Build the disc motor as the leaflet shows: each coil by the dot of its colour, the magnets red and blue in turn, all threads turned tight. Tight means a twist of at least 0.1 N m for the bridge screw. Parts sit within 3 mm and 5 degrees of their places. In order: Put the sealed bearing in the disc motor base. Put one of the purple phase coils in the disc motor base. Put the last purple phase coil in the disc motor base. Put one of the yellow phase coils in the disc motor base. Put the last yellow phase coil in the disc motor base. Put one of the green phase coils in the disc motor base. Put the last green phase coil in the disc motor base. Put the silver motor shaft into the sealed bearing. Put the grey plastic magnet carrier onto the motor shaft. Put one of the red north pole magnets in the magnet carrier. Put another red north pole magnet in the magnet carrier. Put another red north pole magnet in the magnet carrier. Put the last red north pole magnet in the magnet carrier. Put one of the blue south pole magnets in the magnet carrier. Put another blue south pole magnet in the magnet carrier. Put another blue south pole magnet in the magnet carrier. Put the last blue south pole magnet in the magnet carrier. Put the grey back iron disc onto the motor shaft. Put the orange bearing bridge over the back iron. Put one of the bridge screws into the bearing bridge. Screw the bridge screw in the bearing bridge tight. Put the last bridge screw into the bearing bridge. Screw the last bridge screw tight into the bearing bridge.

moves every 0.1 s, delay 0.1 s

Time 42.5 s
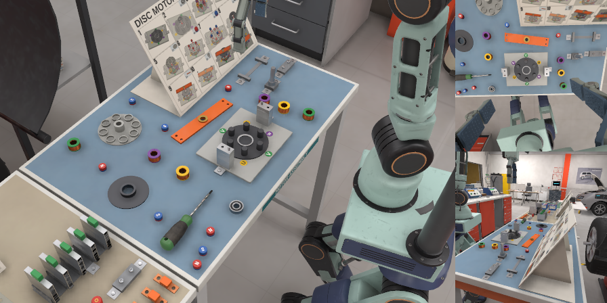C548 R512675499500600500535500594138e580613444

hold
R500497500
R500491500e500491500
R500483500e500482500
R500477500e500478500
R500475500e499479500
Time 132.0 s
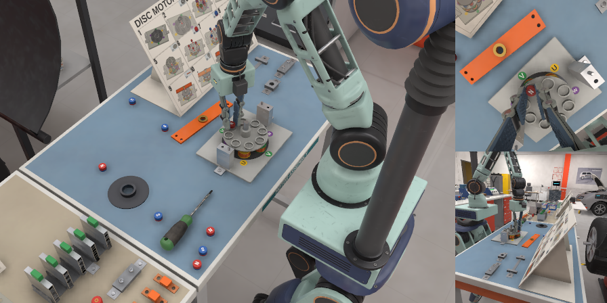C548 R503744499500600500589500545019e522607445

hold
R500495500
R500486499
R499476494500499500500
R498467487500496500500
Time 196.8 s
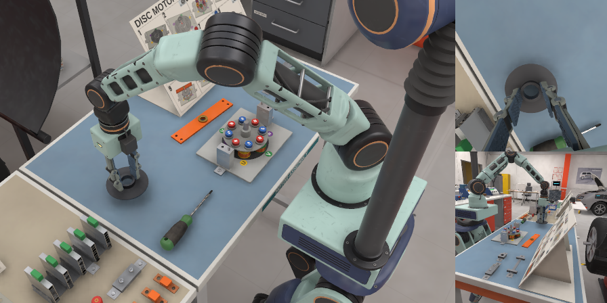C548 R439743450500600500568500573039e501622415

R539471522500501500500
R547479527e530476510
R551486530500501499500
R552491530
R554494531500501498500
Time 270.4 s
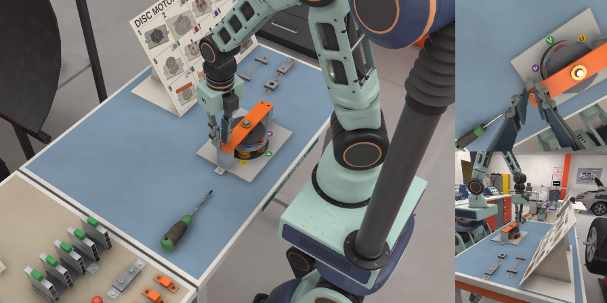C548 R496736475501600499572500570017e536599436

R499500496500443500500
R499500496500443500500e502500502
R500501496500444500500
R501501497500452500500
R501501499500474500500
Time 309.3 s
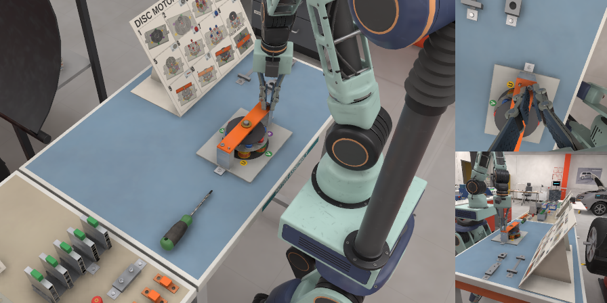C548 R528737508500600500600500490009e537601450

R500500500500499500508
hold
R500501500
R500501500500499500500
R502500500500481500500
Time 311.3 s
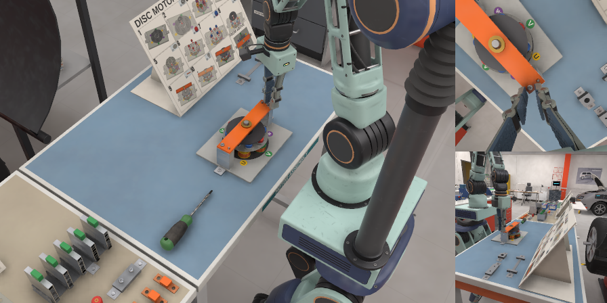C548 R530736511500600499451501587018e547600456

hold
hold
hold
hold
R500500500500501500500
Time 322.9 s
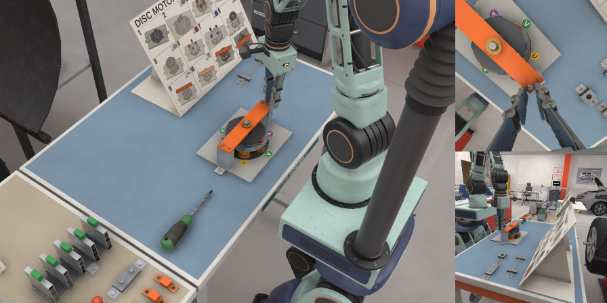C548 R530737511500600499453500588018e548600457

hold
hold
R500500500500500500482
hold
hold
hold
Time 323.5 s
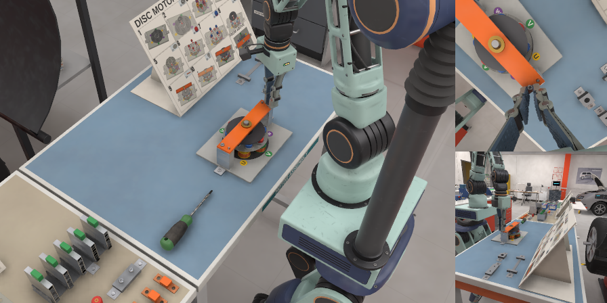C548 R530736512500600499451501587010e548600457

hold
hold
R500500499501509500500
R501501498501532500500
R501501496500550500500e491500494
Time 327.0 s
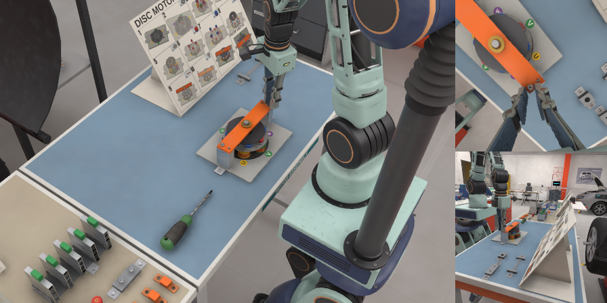C548 R530736511500600499451501587017e548600457

hold
R500500500500500500483
hold
hold
hold
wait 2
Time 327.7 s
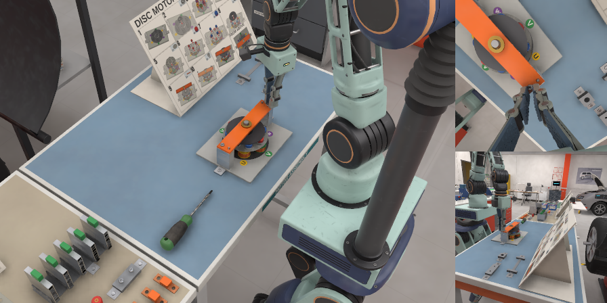C548 R530737512500600500451500587009e548600457

R500500500500502500500
R501500498500520500500
R501500497500542500500
R501500496500554500500e490500494
R500500496500557500500
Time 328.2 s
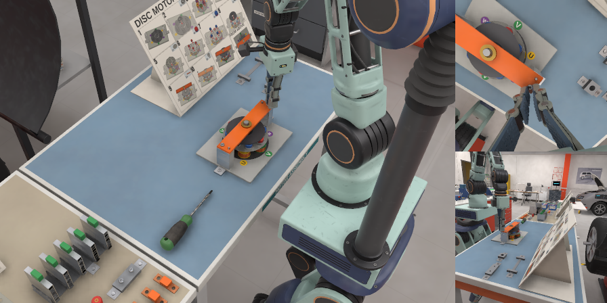C548 R530737511500600500481500598009e547600456

R499500496499557500500
R498500497499557500500
R497500497500557500500
R497500498500557500500
R497500499500557500500
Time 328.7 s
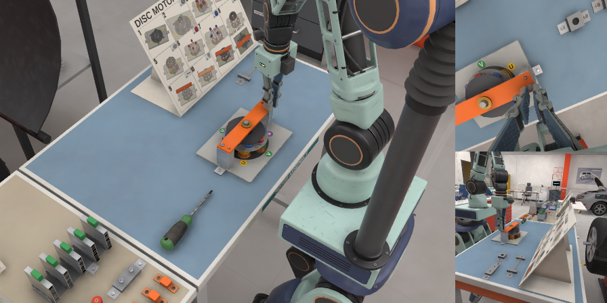C548 R529737509500600500578500563009e542600452

R497500500500555500500
R498500500500537501500
R500500501500515501500
R501500501500503500500
hold
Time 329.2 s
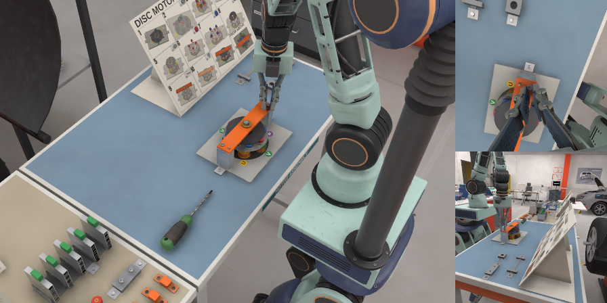C548 R528737508499600500600501491009e538601450

hold
R501500501500499500510
R501500501500499500508
hold
hold
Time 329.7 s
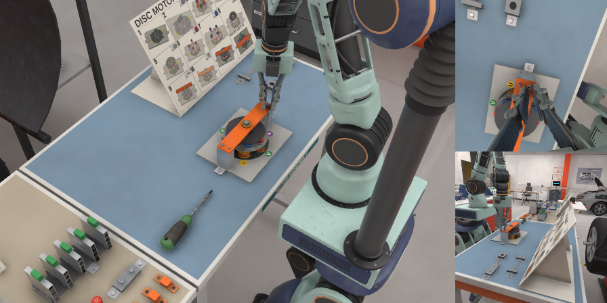C548 R528736509500600500600500490017e538601451

R500500499500498500500
R501500500500481500500
R503499500500458500500e507499501
R504499501500445500500
R503500502501443500500
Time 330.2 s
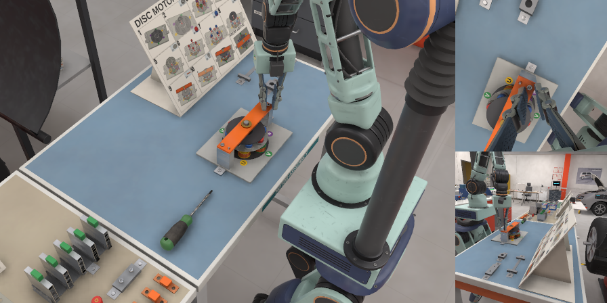C548 R529736509500600499598500521017e539601451

R503500503501443500500
R502500503500442500500
R501500504500443500500
R501500504500444500500
R501500503500443500500
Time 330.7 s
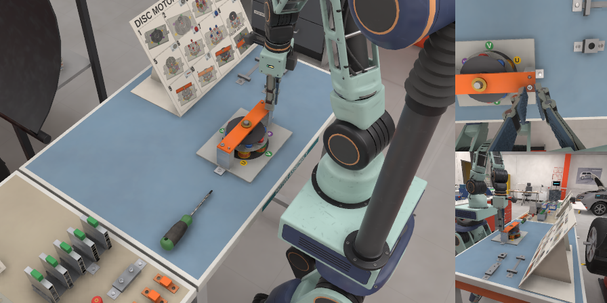C548 R530736510500600500526500597017e545600454

R500501503500445500500
R499501503500463500500
R499500501500486500500
hold
R500500500500500500500
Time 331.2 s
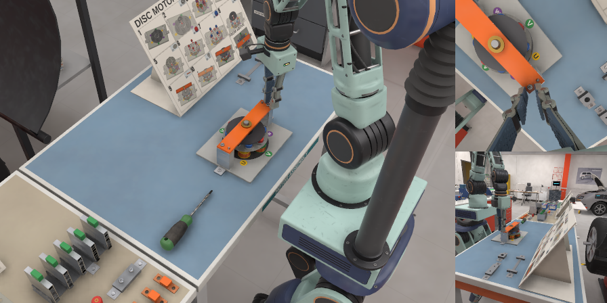C548 R530737512500600499451500587017e548600456

hold
R500500500500500500483
R500500500
hold
hold
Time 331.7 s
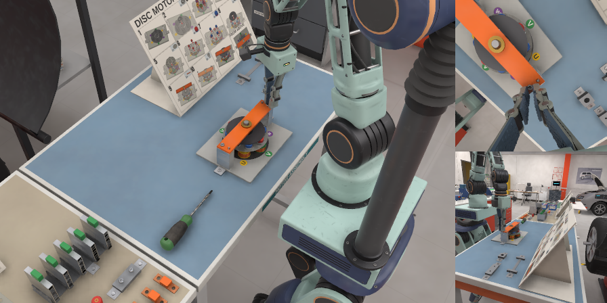C548 R530736512500600500451500587010e548600456

hold
hold
R501500500500502500500
R501500498500520500500
R501500497500542500500
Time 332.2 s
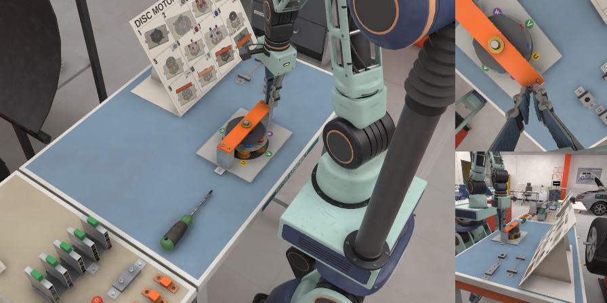C548 R530737511500600500456500590009e548600456

R501500496500554500500
R500500496500556500500
R499500496500556500500e488501494
R499500497499557500500
R498500497499557500500
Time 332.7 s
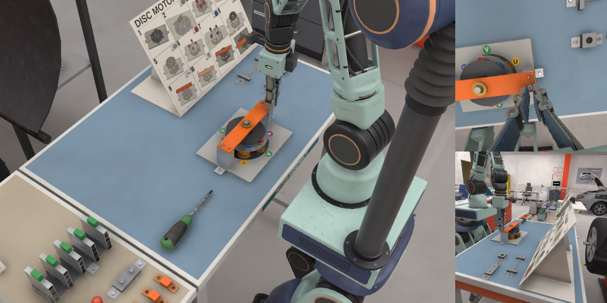C548 R530737509500600500553500585009e544600453

R497500498499557500500
R497500499500556500500
R497500500500555500500
R498500500500538500500
R500500500500515500500
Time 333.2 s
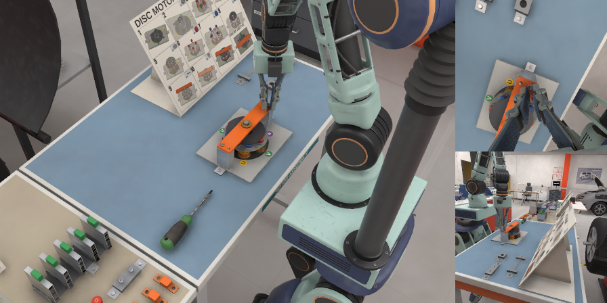C548 R528737508500600500600500497009e538601450

hold
hold
R501500500500500500510
R501500500500500500508
hold
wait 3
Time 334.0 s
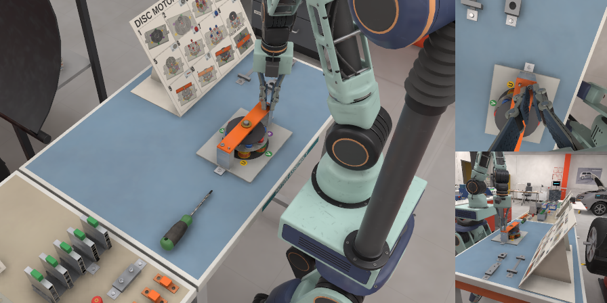C548 R528737508500600500599500490009e537601450

hold
hold
R500500500500490500500
R502500501500468500500
R504499501500451500500
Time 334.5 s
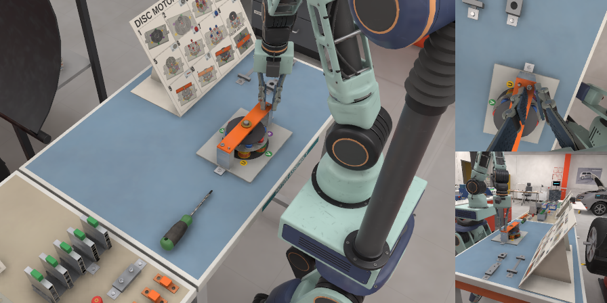C548 R528737508500600500600500496017e538601450

R504499502500444500500
R503500502500443500500
R502500503500442500500
R502500503500443500500
R501500503500443500500
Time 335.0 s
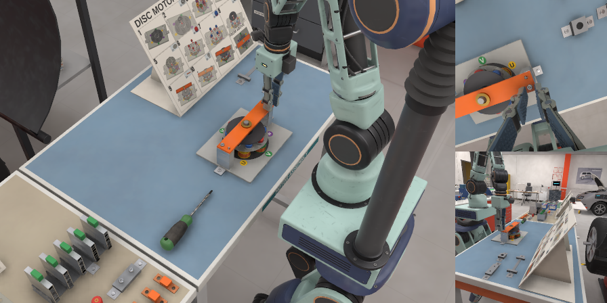C548 R530736509500600500556500583017e544600453

R500500504500444500500
R500500504500443500500
R500501503500452500500e503501503
R500501502500474500500
R499500500
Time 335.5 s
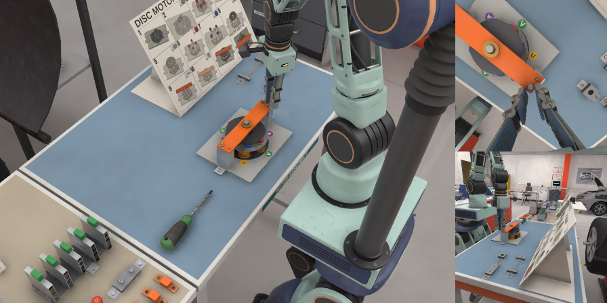C548 R530737511500600500457500590017e547600456

hold
hold
R500500500500500500483
hold
hold
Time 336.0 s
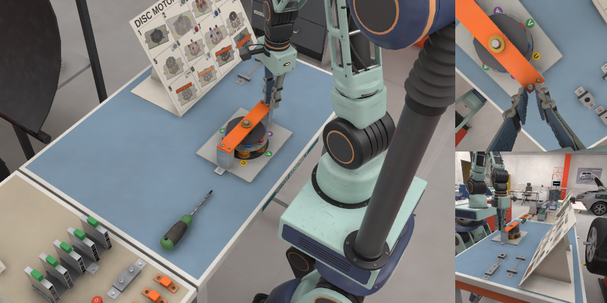C548 R530737511500600499451501587016e547601456

hold
hold
hold
R500500499500509500500
R501500497500531500500
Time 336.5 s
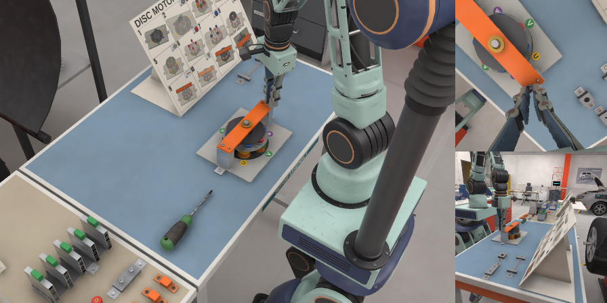C548 R530737512500600500451500587009e547601456

R501500496500550500500
R500500496500556500500
R499500496500556500500
R498500496500557500500
R498500497500557500500
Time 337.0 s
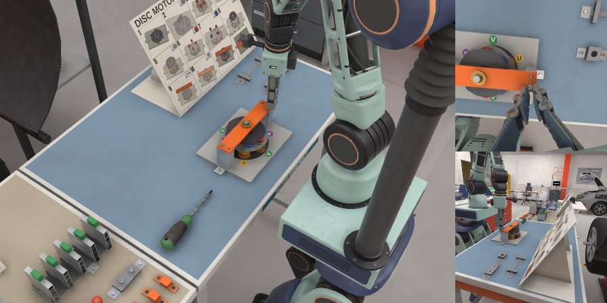C548 R530737510500600500534500594009e545600454

R497500498500557501500e487502495
R497500499500557501500
R497500500500557500500
R497500500500548500500
R499500501500526500500
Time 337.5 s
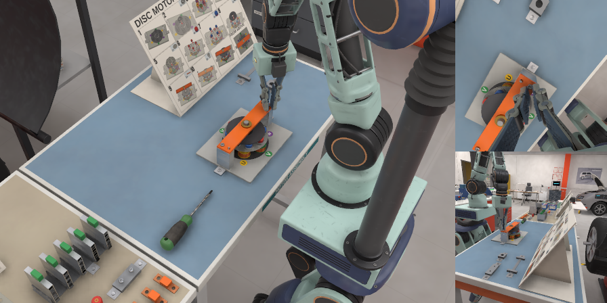C548 R528737508500600500599500514009e538601450

hold
R501500501500501500500
hold
hold
R501500501500499500510
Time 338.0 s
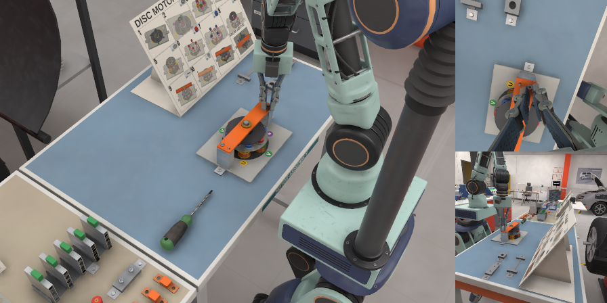C548 R528737508500600500599500490009e537602450

R501500501500499500508
hold
hold
R501500500500491500500
R502500500500469500500
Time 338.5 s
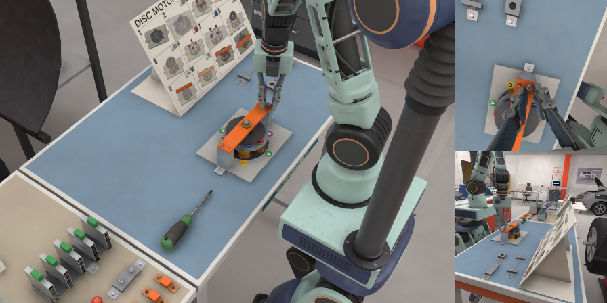C548 R528737509500600500600500490017e537602450

R504499500500450500500
R504499501500444500500
R503500502500443500500
R502500503500443500500
R502500504500443500500
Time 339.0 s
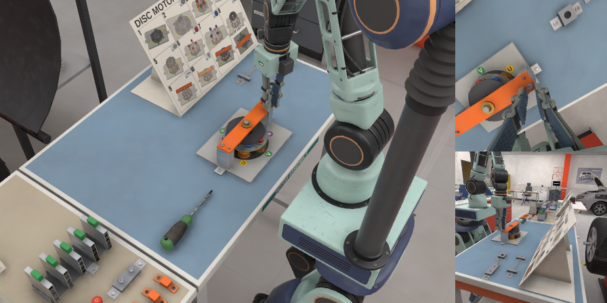C548 R530736509500600499572500569017e542600453

R501500504500443500500
R500500504500443500500
R500500504500443501500
R500501503500452501500
R500501502500475500500
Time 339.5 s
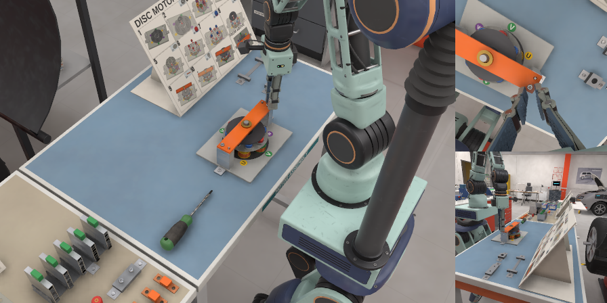C548 R530736511500600499472500596017e547600456

R499500500
R499500499500499500500
hold
hold
R500500500500501500483
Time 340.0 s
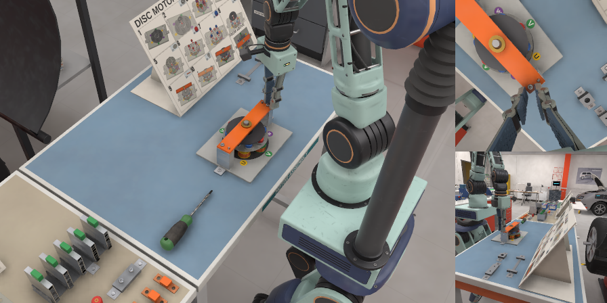C548 R530737511500600499451500587017e548600457

hold
hold
hold
hold
hold
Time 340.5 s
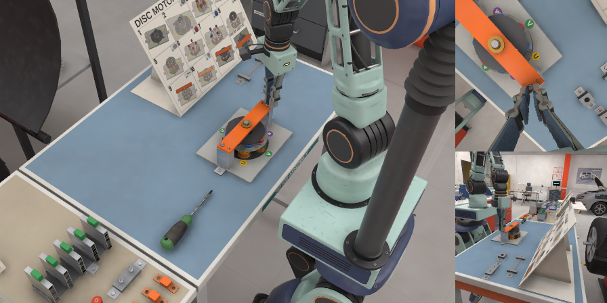C548 R530737512500600500452500587009e548600457

R501500499500509500500
R501500497500531500500
R501501496500549500500e490500494
R500501496500556500500
R499501496499557500500
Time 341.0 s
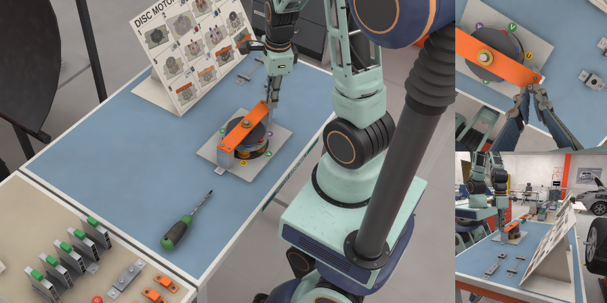C548 R530737511499600500492500600009e546600455

R499501496499557500500
R498500497499557500500
R497500498499557500500
R497500498499557500500
R497500499500556500500
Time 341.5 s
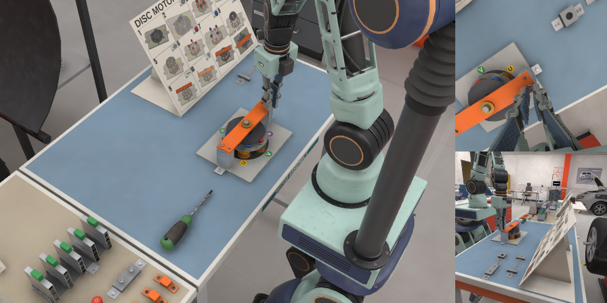C548 R529737509500600500585500553009e541601452

R498500500500548500500
R499500500500526500500
hold
hold
R501500501500500500510
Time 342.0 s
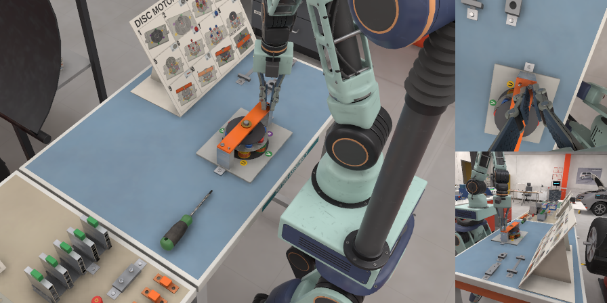C548 R528737508500600500600500490009e537601450

R501500501500500500508
hold
hold
R500501500500498500500
R501500500500480500500
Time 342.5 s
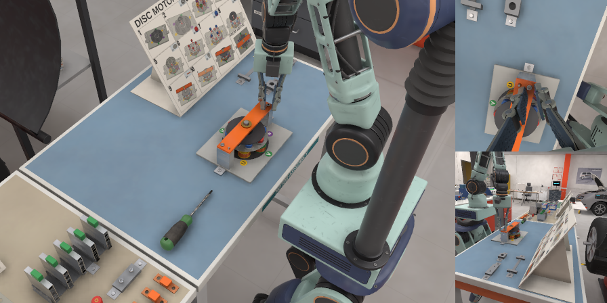C548 R528737509500600500599500490017e537601450

R503500500500457500500
R504500501500445500500
R503500502500443500500
R503500502500443500500e507499503
R503500503500444500500
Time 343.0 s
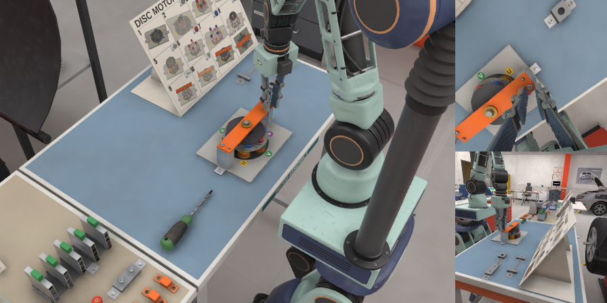C548 R529737509500600500579500561017e542600453

R501500503500443500500
R501500504500443500500
R500500504500443500500
R499500504500444500500
R499501503500463500500
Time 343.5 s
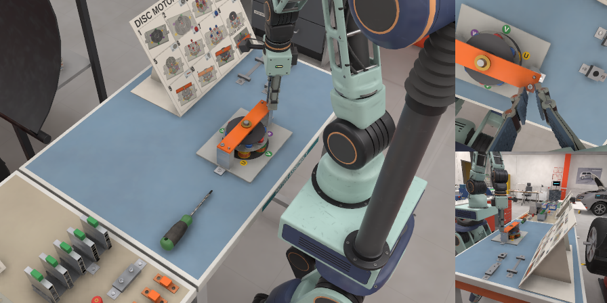C548 R530736511500600499483501599017e546600455

R500501501500485500500
hold
hold
R500500499500501500483
hold
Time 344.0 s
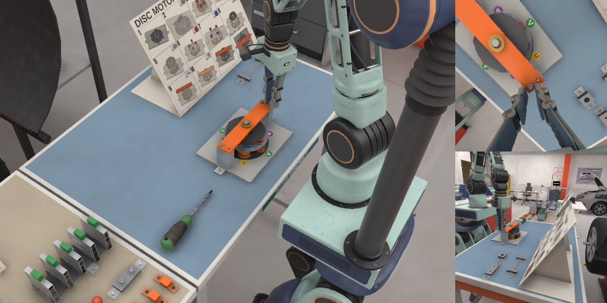C548 R530737512500600500451501587017e547600456

hold
hold
hold
hold
R500501499500501500500
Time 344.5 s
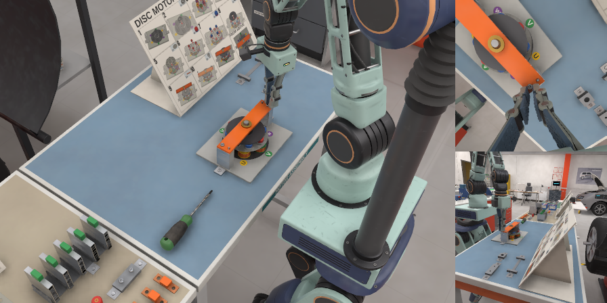C548 R530736512500600500451500587009e547600456

R500501498500512500500
R501501497500527500500
R501501497500535500500
R500501497500536500500
R500501497499535500500
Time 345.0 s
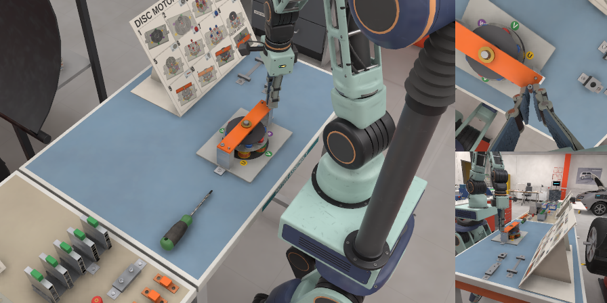C548 R530737511500600500483500599009e547600455

R499501497499536500500
R499501498500536500500
R499501498500535500500
R500500501500486500500
hold
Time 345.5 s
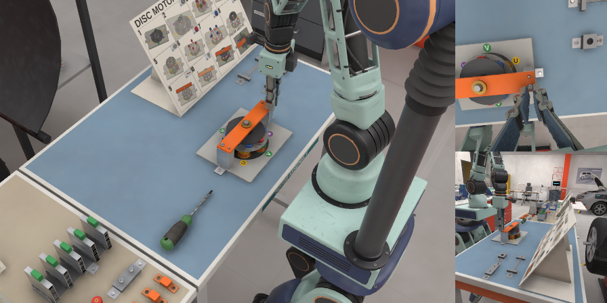C548 R530737509500600500548500588009e544600453

hold
hold
hold
R499501499500519500500
R497502498500538500500
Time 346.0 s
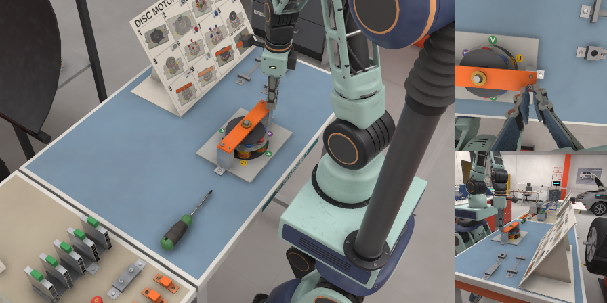C548 R530737510500600500525500597009e545600454

R497503498500546500500
R497503498500547500500
R497503498499547500500
R498503498499543500500
R498503499500527500500
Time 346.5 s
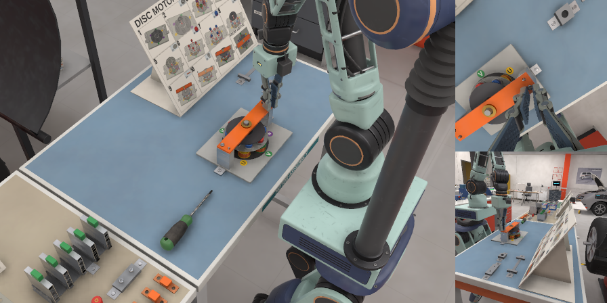C548 R529737509500600500587500550009e541601452

R499503499500510500500
hold
hold
R500502500500501500540
R500501500499501500540
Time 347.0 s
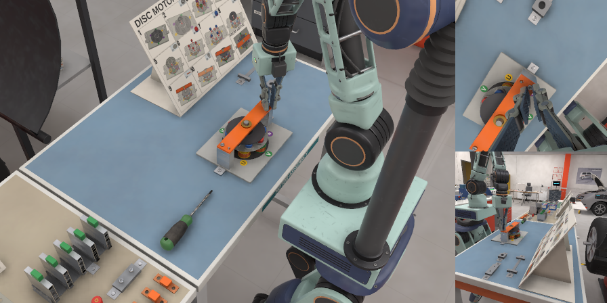C548 R529737509500600500596500528009e540601452

R500500500499500500540
R500499500500500500540
R500493500500500500539
R500485500
R501472500500499500500
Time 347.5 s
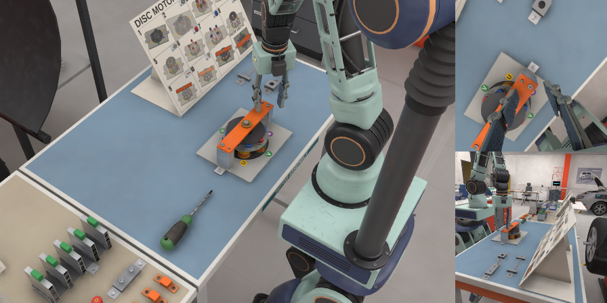C548 R528735509500600499596500527060e541600451

R500462499500496500500
R500454497500489500500
R500453495500482500500
R501464493500476500500
R500479491499472500500
